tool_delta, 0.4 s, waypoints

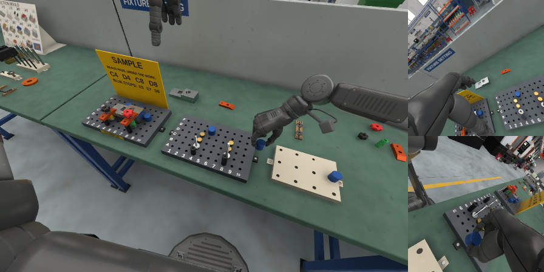R 191 446 331, 0 100 -1, -100 0 -6, 15, tips 15 25 124, 15 65 126, 7 44 63, -10 41 57, -22 42 51. L -75 116 378, 0 100 0, -20 0 -98, 96, tips 15 12 123, 21 -106 124, 4 -106 125, -13 -107 122, -28 -104 102. Base. Head 12 50. Camera 545, 0 77 63, 100 0 0

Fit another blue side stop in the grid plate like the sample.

R429575507500499500486t501517495i503482494m500500500r500501499l500500500 L500500500500500500500 B500500500 E499500
